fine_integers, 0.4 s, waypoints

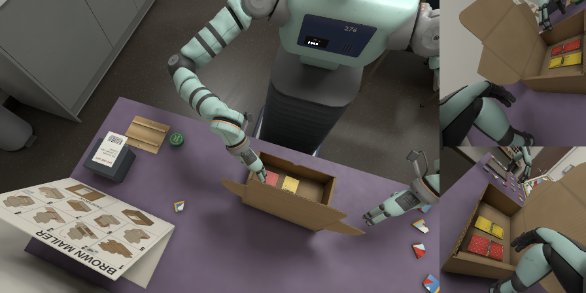R 512 -107 99, 1 1 -100, 51 86 1, 69, tips 13 -2 104, 18 80 106, 3 80 105. L 524 239 129, 7 -5 -100, -79 60 -9, 59, tips 12 -3 104, 18 -75 105, 4 -75 105. Base. Camera 768 -76 850, -36 -19 -91, -34 94 -6
51180,-10731,9873,8292,30259,152,6866,1280,-152,10443,1788,7975,10562,311,7974,10524,52418,23929,12881,-13781,27804,-1200,5880,1234,-328,10425,1774,-7483,10545,396,-7452,10516,0,0,0

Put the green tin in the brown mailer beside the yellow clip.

49156,-22588,8232,14459,27842,66,6863,1287,-142,10446,1785,7996,10559,315,8012,10518,52401,23929,12889,-13781,27794,-1181,5882,1248,-401,10427,1767,-7432,10538,398,-7441,10528,0,4,2
